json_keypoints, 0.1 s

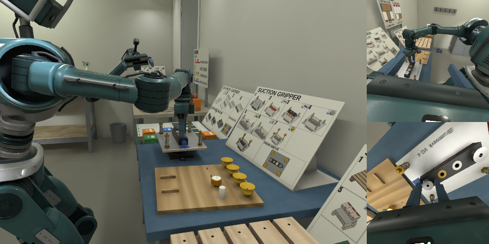R 506 -173 109, 0 -1 -100, 57 82 -1, 34. L 434 125 351, -15 -96 -22, -97 18 -14, 110. Base. Camera 106 -963 386, 44 86 -26, 89 -45 1
{"right": {"points": [506.2, -172.5, 229.1, 490.8, -195.6, 109.3, 521.5, -151.3, 108.9]}, "left": {"points": [452.0, 241.2, 376.5, 370.7, 137.4, 341.4, 497.1, 113.5, 359.8]}, "base": [0.0, 0.0, 0.000]}

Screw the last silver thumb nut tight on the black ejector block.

{"right": {"points": [505.7, -172.6, 229.1, 503.2, -200.3, 109.3, 509.0, -146.7, 108.9]}, "left": {"points": [452.1, 241.3, 376.5, 370.8, 137.5, 341.3, 497.2, 113.6, 359.8]}, "base": [-0.2, -0.1, 0.000]}
